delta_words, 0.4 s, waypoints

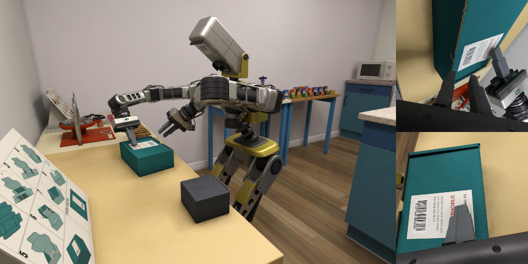R -285 336 947, 42 78 -46, -73 -1 -68, 0. L -164 309 1005, -77 63 5, -59 -69 -41, 22. Base. Camera 432, 0 29 96, 100 2 0

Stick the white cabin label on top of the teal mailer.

R right 11 up 7 away 7 tipaway 0 L right 53 up 30 near 73 tipaway 8 tipright 12 B500500500
